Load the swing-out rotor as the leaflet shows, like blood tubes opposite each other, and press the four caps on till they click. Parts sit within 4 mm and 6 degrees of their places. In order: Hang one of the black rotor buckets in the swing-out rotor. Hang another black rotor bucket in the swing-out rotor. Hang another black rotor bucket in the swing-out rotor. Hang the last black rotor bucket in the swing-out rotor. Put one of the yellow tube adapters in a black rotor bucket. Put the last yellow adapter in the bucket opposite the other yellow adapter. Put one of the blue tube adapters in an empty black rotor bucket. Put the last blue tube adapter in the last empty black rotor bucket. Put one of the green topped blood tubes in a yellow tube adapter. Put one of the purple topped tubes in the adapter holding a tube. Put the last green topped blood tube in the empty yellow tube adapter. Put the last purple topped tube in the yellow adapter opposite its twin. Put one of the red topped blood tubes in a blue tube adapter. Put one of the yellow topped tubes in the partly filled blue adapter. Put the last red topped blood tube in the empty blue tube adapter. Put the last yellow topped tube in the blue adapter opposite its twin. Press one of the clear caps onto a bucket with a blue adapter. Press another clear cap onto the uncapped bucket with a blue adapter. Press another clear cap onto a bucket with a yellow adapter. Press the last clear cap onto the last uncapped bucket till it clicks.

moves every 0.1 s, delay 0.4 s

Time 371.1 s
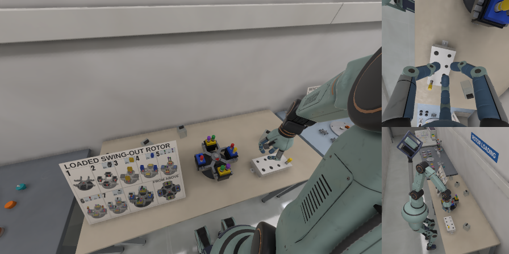C547 R595629334499600500504500600025t500480647i517510646m482510646e557511278

R543512502500505499500
R534514502500504499500
R523516501
R513516501500501499500
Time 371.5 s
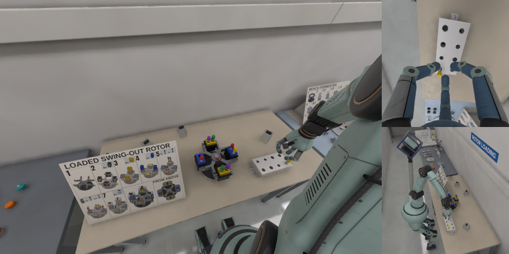C547 R617633335499600500512500599025t500480647i517510646m482510646e569516286

R506513500
R502509500
R500504500
hold
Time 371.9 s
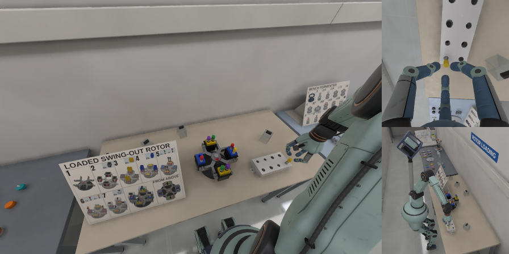C547 R627639336500600500516500599025t500480647i517510646m482510646e577521290

hold
hold
R500504502
R500510504t500505500i497498500m504498500
